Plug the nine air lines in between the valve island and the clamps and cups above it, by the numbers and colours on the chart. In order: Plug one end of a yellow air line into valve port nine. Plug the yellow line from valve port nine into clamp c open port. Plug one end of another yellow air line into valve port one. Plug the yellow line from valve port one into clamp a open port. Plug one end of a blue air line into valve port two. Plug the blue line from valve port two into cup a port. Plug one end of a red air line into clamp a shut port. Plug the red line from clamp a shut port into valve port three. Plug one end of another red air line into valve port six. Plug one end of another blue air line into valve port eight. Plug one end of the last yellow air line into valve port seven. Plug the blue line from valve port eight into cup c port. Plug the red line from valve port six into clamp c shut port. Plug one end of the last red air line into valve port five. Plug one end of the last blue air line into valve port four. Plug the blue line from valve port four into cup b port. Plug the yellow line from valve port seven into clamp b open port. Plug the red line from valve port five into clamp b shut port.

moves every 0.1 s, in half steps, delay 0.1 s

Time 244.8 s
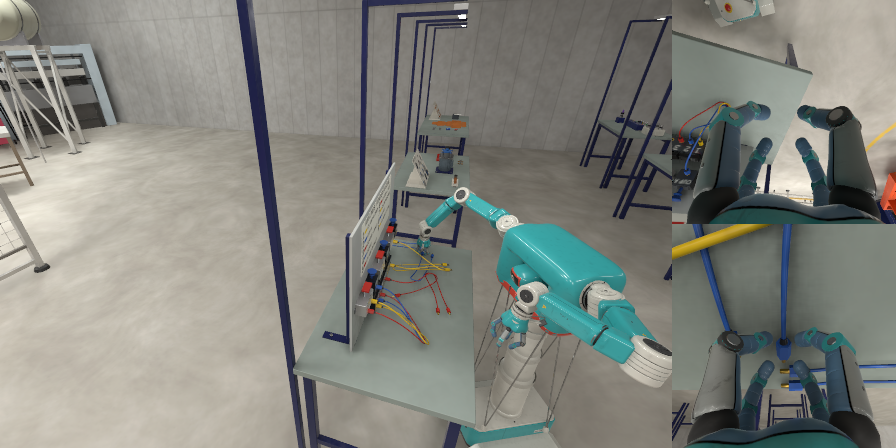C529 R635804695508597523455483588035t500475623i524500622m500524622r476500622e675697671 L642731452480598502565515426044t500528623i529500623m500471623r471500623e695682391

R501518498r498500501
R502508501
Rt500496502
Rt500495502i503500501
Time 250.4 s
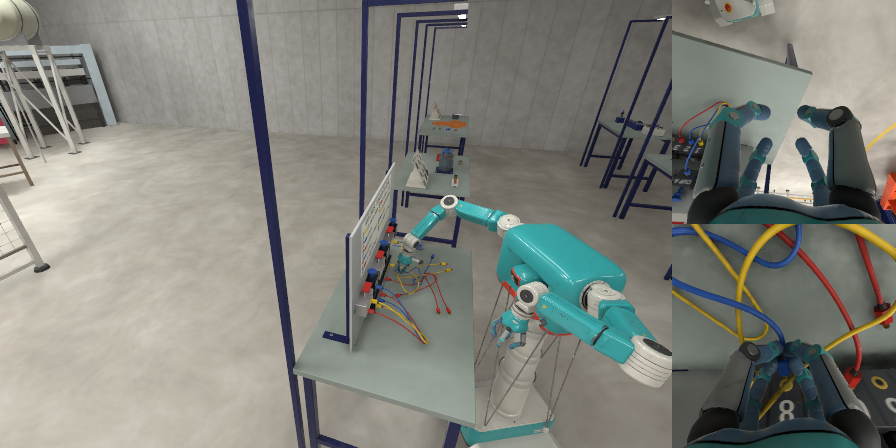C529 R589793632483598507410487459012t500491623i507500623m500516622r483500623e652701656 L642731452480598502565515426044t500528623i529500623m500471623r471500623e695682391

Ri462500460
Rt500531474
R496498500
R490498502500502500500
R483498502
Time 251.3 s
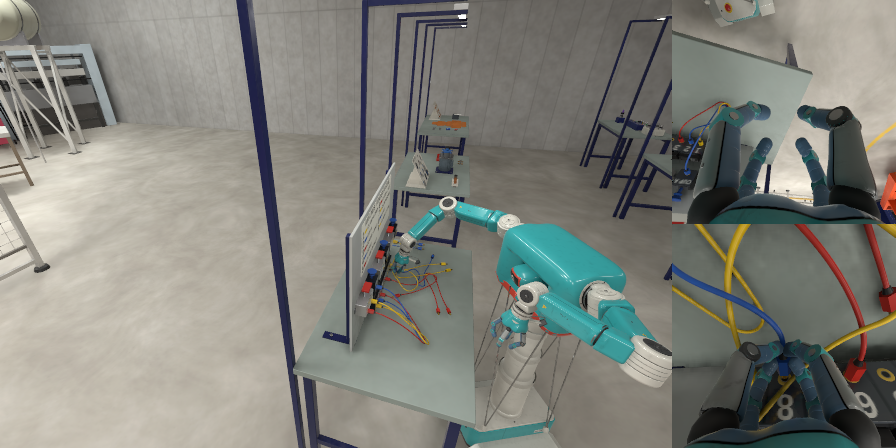C529 R584793633482598507409486461012t500491623i506500623m500516622r483500623e650703654 L642731452480598502565515426044t500528623i529500623m500471623r471500623e695682391

R488500505
hold
hold
hold
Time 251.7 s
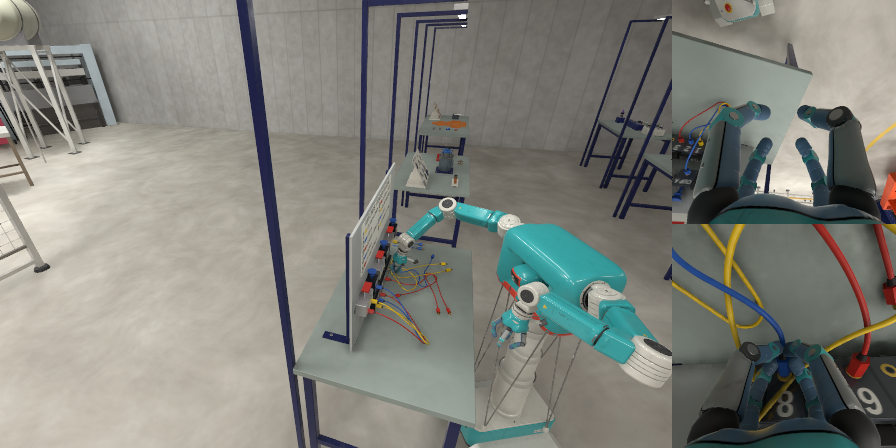C529 R582793634482598507409487461012t500491623i507500623m500516622r483500623e649703653 L643731452480598502565515426044t500528623i529500623m500471623r471500623e695682391

hold
R487498504
R476498508
R468498510r540500465
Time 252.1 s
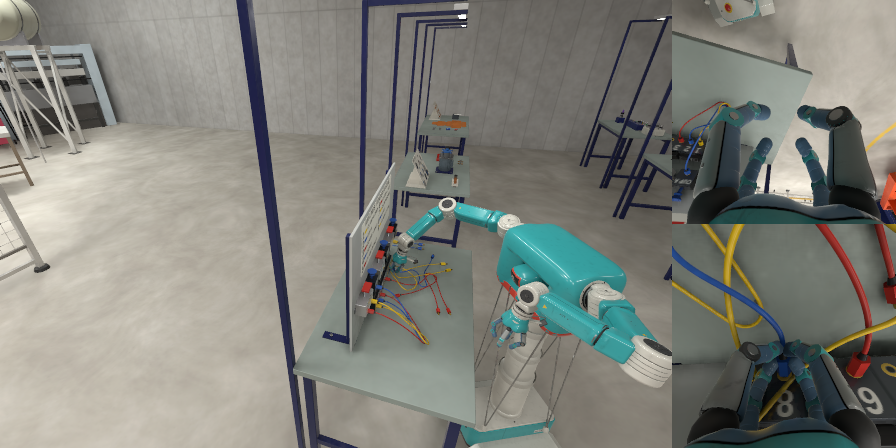C529 R581793634483598507409487461011t500491623i507500623m500516622r483500623e648704652 L643730452480598502565515426044t500528623i529500623m500471623r471500623e695682391

R462498512m500463467
R464498513
hold
hold
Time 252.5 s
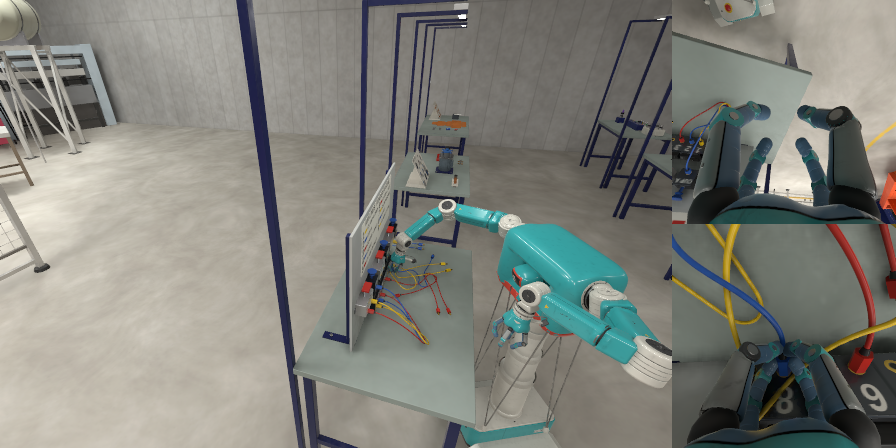C529 R580793635484598507409488461011t500491623i507500623m500515622r482500623e647705651 L644730452479598502565516426044t500528623i529500623m500471623r471500623e695682391

R489500503e496494498
R504500497e503484504
R506500496e504490505
R506500496
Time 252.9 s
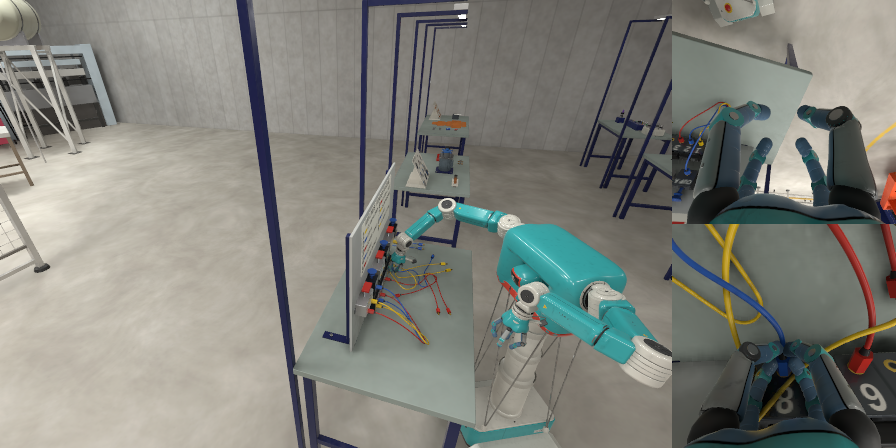C529 R580793635482598507409486461011t500491623i506500623m500516622r482500623e648703652 L642730452480598502565515426044t500528623i529500623m500471623r471500623e695681391

hold
Rm500463466
Ri463500461m500463467
R504500497t500522483i472500474m500471477r532500476
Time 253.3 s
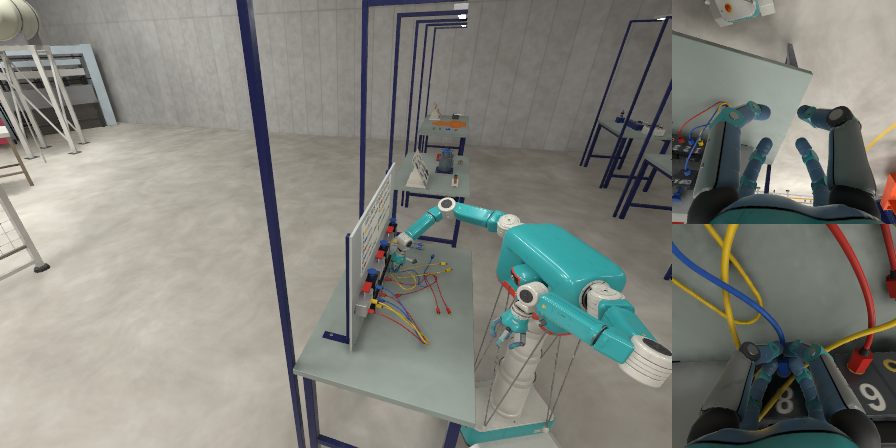C529 R580793635482598507409486461012t500491623i507500623m500516622r482500623e648703652 L642731452480598502565515426044t500528623i529500623m500471623r471500623e695682391

R503500499t500502495i496500493m500490494r512500493
Rt500487500i515500500m500507500r495500500
Rt500485500i518500501m500509501r493500500
Rt500484501i519500502m500510501r492500501
R500500500i511500502m500510502r493500501
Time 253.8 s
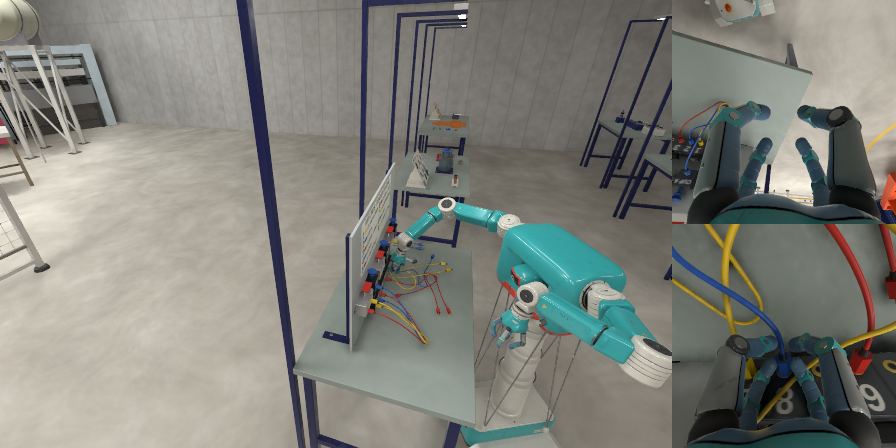C529 R580793634482598507409486461028t500479623i519500622m500520622r479500622e648703652 L643731452480598502565515426044t500528623i529500623m500471623r471500623e695682391

Rt500498501i503500501r494500501
Rt500502500m500507501
Rt500499500i502500500m500511501r493500500
R503490499m500511501
R508482497m500511501
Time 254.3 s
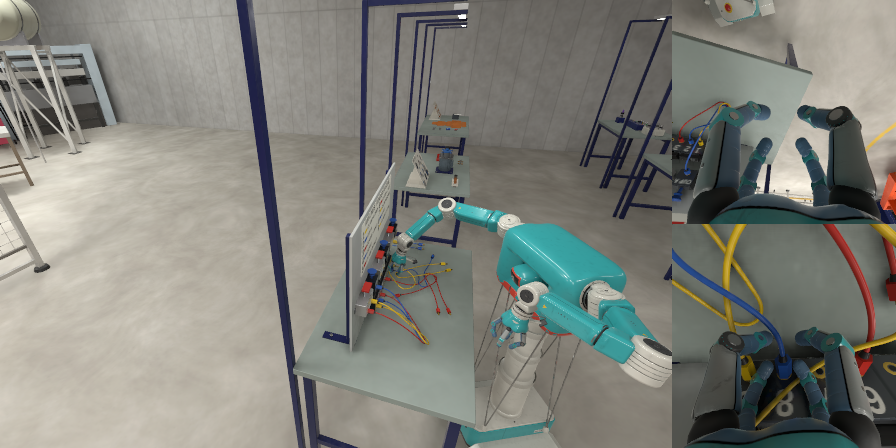C529 R581793634482598507409486461037t500474623i526500623m500525623r472500623e648703652 L643731452480598502565515426044t500528623i529500623m500471623r471500623e695682391

R519468494m500509501
R531454491
R542440492m500503500r499500500
R549432496m500496500r501500500
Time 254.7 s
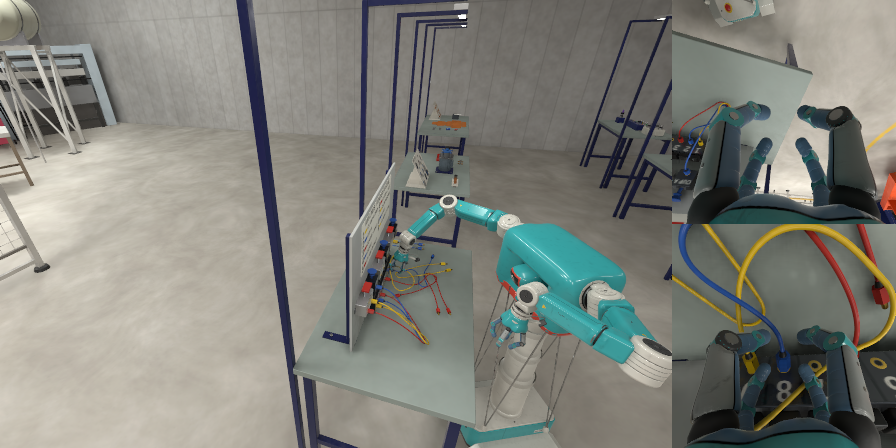C529 R584788633482598507409487461050t500472623i528500623m500535624r468500623e651699655 L642731452480598502565515426044t500528623i529500623m500471623r471500623e695682391

R553430498m500494500
R557428498m500493500r501500500
R564432499r501500500
R569436502r501500500
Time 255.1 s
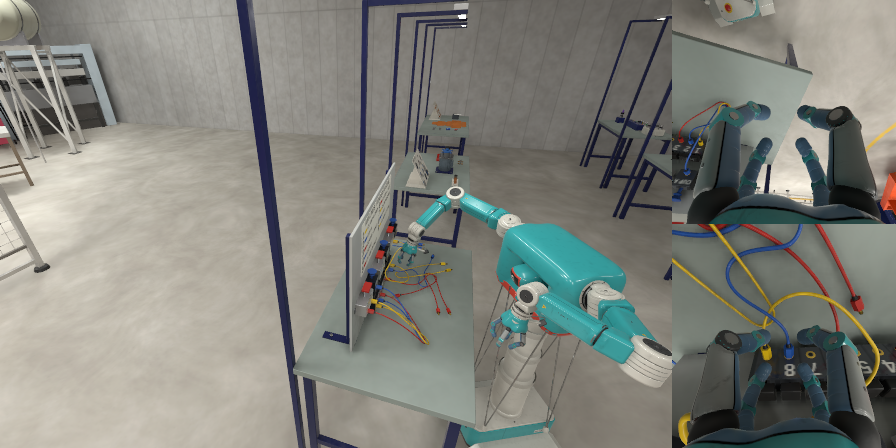C529 R595773632482598507409487461046t500471623i528500623m500531624r470500623e661690662 L642731452480598502565515426044t500528623i529500623m500471623r471500623e695682391

R572442501r501500500
R572450501r501500500
R555462502
R538474501
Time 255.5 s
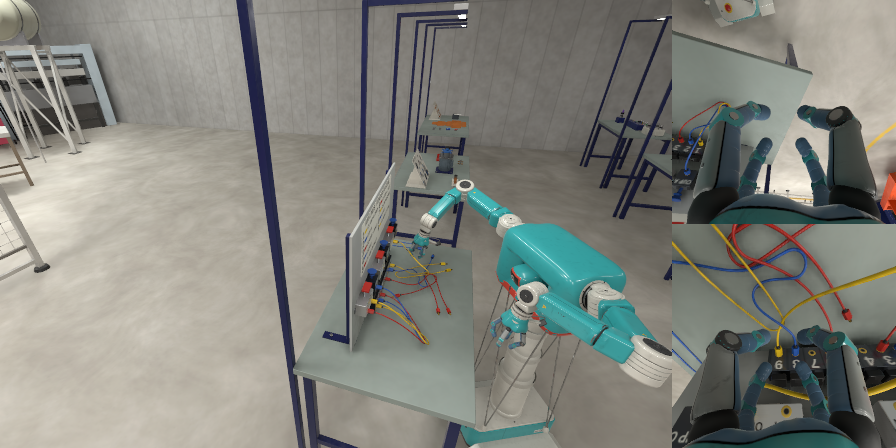C529 R610761632482598507409486461043t500471623i528500623m500528624r471500623e674683668 L642731452480598502565515426044t500528623i529500623m500471623r471500623e695682391

R518488500
hold
hold
hold
